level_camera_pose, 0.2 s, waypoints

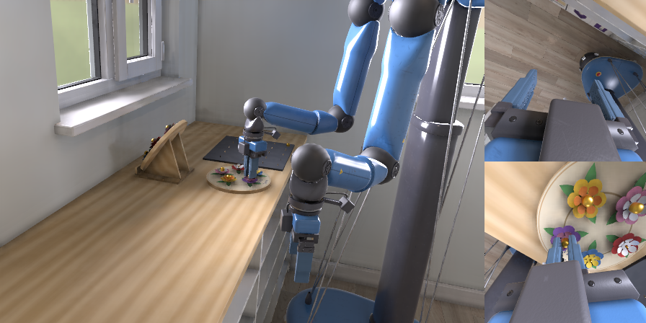R 61 553 1388, 0 100 0, -61 0 79, 13. L 150 510 794, 0 100 0, 0 0 100, 94. Base. Camera 603, 2 35 94, 100 -6 0
R515638597500600500439500579013 L537628449500600500500500600094 B500500500

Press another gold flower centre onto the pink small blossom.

R515640597500600500439500579007
